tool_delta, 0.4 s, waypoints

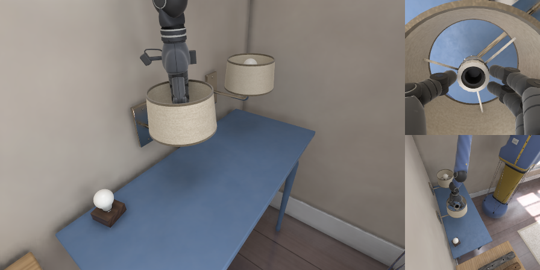R -69 267 558, 1 100 -1, -11 1 99, 52, tips 0 -38 177, 15 36 178, -15 36 178. Base. Camera 1323, -2 54 84, 100 3 0

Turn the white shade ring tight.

R499500501500500490482t500510498i500493499m500493499 B500500500
